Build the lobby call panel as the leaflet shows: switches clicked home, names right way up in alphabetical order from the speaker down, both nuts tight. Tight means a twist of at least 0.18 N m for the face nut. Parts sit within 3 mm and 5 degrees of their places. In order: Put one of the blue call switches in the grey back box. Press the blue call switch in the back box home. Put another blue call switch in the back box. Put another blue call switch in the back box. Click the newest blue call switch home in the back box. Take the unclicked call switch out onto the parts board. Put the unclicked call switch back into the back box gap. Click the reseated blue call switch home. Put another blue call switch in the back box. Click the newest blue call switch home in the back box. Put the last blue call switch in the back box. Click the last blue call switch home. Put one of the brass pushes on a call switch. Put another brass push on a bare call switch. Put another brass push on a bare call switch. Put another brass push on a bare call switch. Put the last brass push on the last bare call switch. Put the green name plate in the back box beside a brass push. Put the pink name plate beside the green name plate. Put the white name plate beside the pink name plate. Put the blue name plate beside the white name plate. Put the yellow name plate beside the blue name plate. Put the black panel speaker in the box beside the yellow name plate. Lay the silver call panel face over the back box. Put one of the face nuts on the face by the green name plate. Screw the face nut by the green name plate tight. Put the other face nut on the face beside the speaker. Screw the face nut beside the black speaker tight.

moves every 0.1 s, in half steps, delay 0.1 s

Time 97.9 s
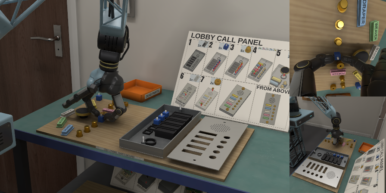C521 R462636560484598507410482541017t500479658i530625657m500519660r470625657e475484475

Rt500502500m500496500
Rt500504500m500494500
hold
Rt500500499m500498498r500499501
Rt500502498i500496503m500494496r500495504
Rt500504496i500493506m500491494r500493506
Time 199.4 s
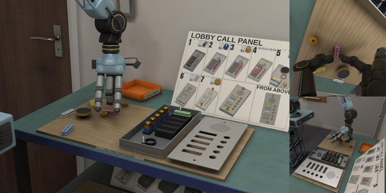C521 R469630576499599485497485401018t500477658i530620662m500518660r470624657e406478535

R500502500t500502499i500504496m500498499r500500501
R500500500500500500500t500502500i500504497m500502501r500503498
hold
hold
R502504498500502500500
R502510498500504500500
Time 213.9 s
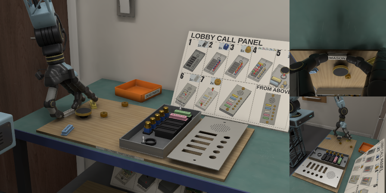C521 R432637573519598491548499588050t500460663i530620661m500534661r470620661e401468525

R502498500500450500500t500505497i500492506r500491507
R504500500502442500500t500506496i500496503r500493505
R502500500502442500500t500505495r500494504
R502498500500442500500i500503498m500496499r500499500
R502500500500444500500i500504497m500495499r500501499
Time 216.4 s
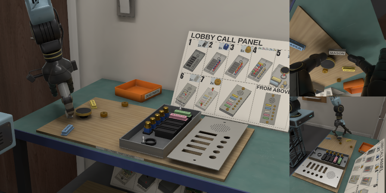C521 R432632573519598508469499595061t500456668i530624658m500540669r470620661e408461514

R500488502502526504500t500510492m500490494
R502486502503546506500m500489498
R500490504505568509500t500502499m500490499
R500494504507584511500t500502501m500490500e502502500
R498498504511592511500t500503501m500495499
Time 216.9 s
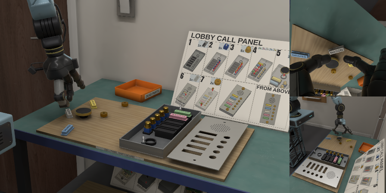C521 R432629573516599504512494599032t500469657i530625657m500525660r470621660e407460513

R500498504513594511500t500504501m500495500
R498498502515594506500t500506501
R500502502515592504500
R498506502512576501500t500504500
R498508502510558499500t500504500
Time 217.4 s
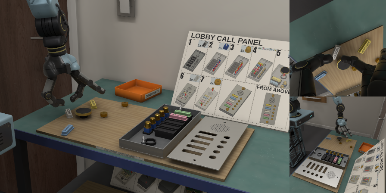C521 R432629574513599504584487552020t500475658i530625657m500519660r470621660e401461515

R498508502506536499500t500500499m500499499
R500506500502516500500t500501499i500497503m500496498r500501499
R502504500t500502500i500501500m500499500r500503497
Rt500501500i500499501m500498500
Rt500503499i500497502m500497499r500501499
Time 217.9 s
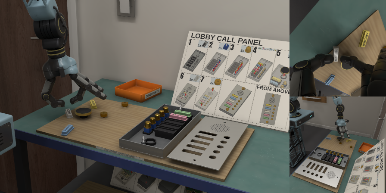C521 R432630574514599504594485531016t500477658i530624657m500517659r470621661e396462518

Rt500501500i500501499m500502500r500505496
Rt500501500i500504497
Ri500505496m500503501r500505496
Ri500503497r500504496
R500504500r500502498
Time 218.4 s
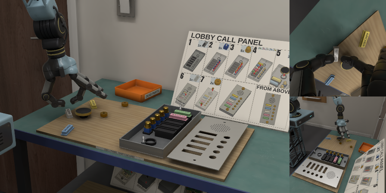C521 R432630574515599505594485531016t500479658i530624658m500518660r470623658e396462518

R500510500
R500516500
R500520498502498500500
R500520498
R500518500
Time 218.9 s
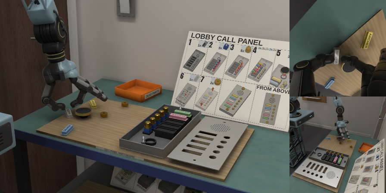C521 R432634574515599505594484532016t500479658i530624657m500518660r470625657e396464520

R500514500
R500508500
R500504500
hold
hold
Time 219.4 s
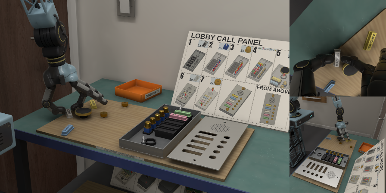C521 R432637574515599505594484532016t500479658i530624657m500518660r470625657e397466523

hold
Rt500504500m500497500
Rt500505500m500495500
hold
Rt500504500m500495500
Rt500499500m500500501
Rt500500499i500498502m500497498r500497502
Rt500501499i500493506m500496498r500493506
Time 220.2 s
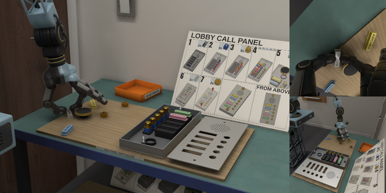C521 R432637574515599505594484532009t500483658i530624657m500515660r470625657e397466523

Rt500502499r500493506
R500496500i500492506r500492506
R500490498i500492506r500492506
R501480490i500492506r500492506
R499470476500498498500i500492505r500492505
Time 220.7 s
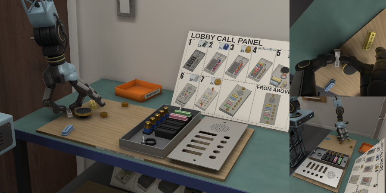C521 R432635574515599505594484532008t500482658i530614665m500514660r470614665e397465522

R501462454500494498500
R500458430498492498500
R510462414498490498500t500503499i500497502r500498502
R524468415500486498500
R546476426500484498500
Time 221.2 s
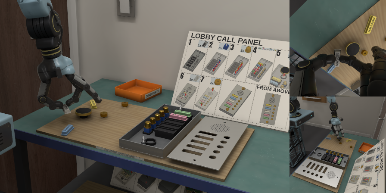C521 R432626560516599506591483537008t500482658i530607670m500514660r470607670e395456508

R570486442498480498500
R589494453498476496500m500496498r500501499e547494474
R602498462500476496500e548500484
R601498466500476496500e551502488
R595500469499478494500r500499500e551504486
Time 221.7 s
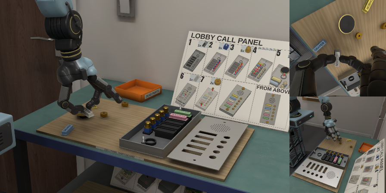C521 R454622543517598510580481557007t500483658i530605671m500514660r470607670e406451496

R587500472501480494500e550504482
R581500472502480496500e550506480
R579498473502480496500e552506478
R580500475502480496500e553506474
R579500473502480496500e555508471
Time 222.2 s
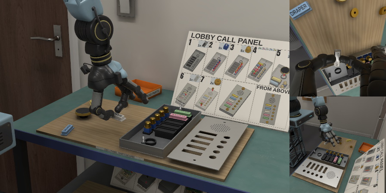C521 R475622535518597513568478570007t500483658i530605671m500514660r470605671e420453491

R579500473502482496500e555510469
R584500476502480496500e557512469
R592500479502478496500e559518471
R590504494502480498500e558522481
R580506515502484498500e554526496
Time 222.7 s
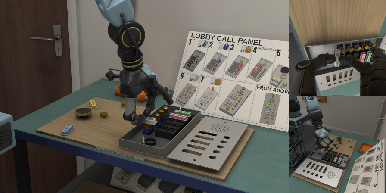C521 R501623528518597518551475583007t500483658i530605671m500514660r470605671e436456483

R567508540502490498500e544528515
R559508558502494498500e534532532
R547512559e527530537
R536514550502498498500e522528534
R522512534
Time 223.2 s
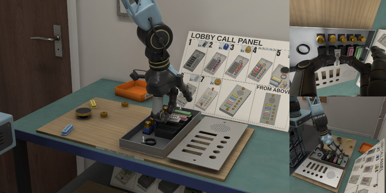C521 R517626540517596520544474586007t500483658i530605671m500514660r470605671e447464487

R510510519
R505506505
hold
R500500500
R498500500500498500500
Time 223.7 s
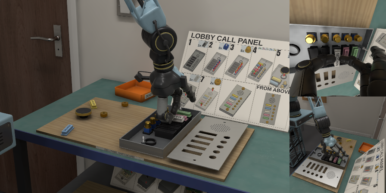C521 R520627543518596521543473586007t500483658i530605671m500514660r470605671e450467491

hold
hold
hold
R500502502494500503500
R500504500489500505500
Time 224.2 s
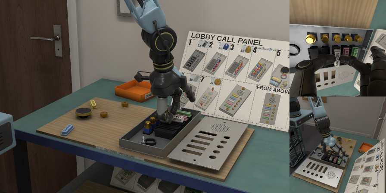C521 R520628543517596521543474586007t500483658i530605671m500514660r470605671e450467491

R500504502491502505500
R502504500
R504504498498500500500
R504506498
R500504500
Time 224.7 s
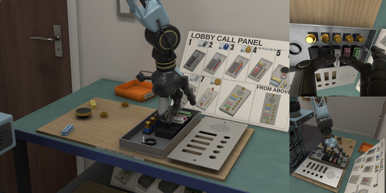C521 R520629543514598515544480588007t500483658i530605671m500514660r470605671e449469496

R498502500
R496502502
hold
R498502500503500506500t500503498m500497499
R502502498505500511500
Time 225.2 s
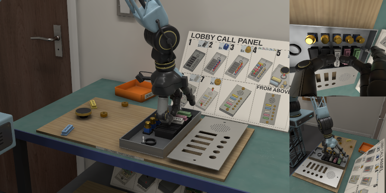C521 R520629543514598515544480588007t500483658i530605671m500514660r470605671e449469497

R502502498503500510500
R502502498498500504500
R500502502493500505500
R500504502489500505500
R500504502489500505500
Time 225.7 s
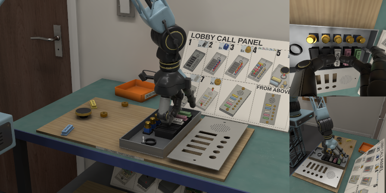C521 R520630543507599514545484588007t500483657i530605671m500514660r470605671e452471495

R500502502490500503500
hold
hold
hold
R500498500502500498500
R500494500503500494500
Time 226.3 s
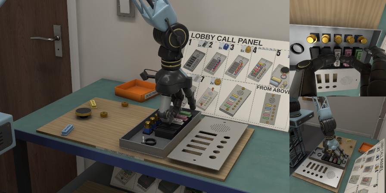C521 R520630543505599509546490588008t500483657i530605671m500514660r470605671e451473500

R498490500504502485500
R496490498507502477500
R494492499509502475500
R496494500507502477500
R498498500502500486500
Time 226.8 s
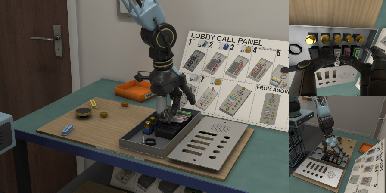C521 R520628543520597514545479587008t500483657i530605671m500514660r470605671e445468499

hold
R502500498500500498500
hold
hold
hold
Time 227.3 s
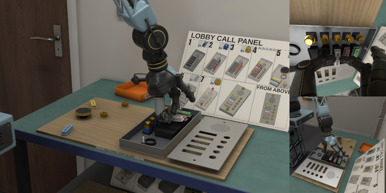C521 R520628543526595515543475587008t500483657i530605671m500514660r470605671e442467500

hold
R502500500501498508500
R502502500504496516500
R508504497504498514500
R506504499
